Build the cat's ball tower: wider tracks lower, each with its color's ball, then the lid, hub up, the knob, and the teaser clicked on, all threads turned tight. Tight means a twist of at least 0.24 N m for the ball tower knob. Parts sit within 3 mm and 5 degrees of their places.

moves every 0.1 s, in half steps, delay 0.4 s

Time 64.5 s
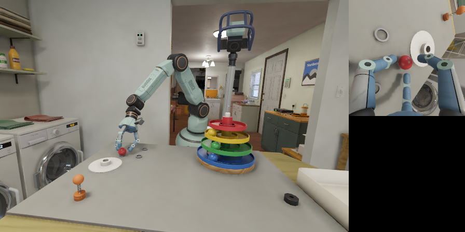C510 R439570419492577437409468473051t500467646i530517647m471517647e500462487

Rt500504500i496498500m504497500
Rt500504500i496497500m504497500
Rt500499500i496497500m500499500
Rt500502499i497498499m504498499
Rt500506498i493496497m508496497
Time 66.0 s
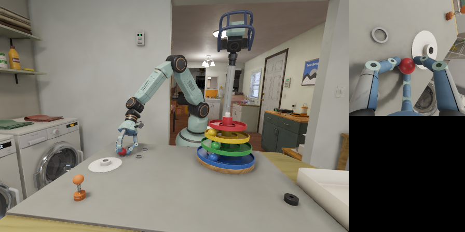C510 R439573417492577437409468473033t500476646i522512647m479512646e499464486

R585452480510478509500
R592456482510478509500
R591456484510478509500t500507498i492496497m508495497
R591454484508476509500t500507497i491496496m508494496
R589454485508474509500t500508497i490495495m509494496
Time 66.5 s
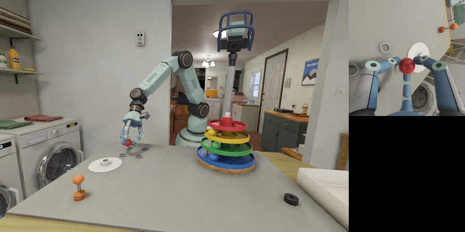C510 R449560415494579439413466464033t500476646i522512647m479512646e509456490

R590452487510474509500i490494495m510493495
R591454489510476509500t500508497
R592454491508474509500
R593456492508472509500m510494496
R593458494507472510500
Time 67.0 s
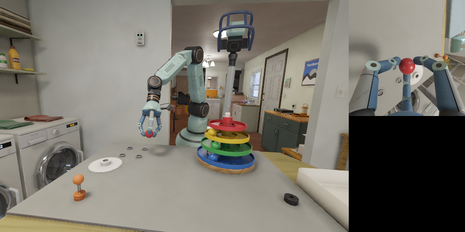C510 R474548411499584446427462443032t500476646i521512646m478512646e526448497

R593460494507472510500
R597464497509470511500
R597468497507470512500
R600472498507470510500
R601478502507470510500
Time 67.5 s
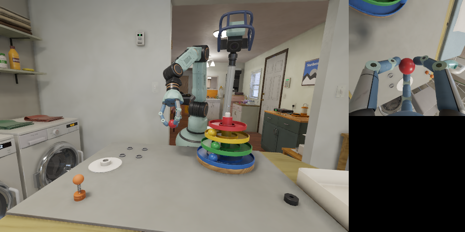C510 R500535409503588453447461424032t500476646i521512646m479512646e537444507

R601484502507468512500
R593490503505470511500
R569494503503478507500
R543498503503486503500
R520500500
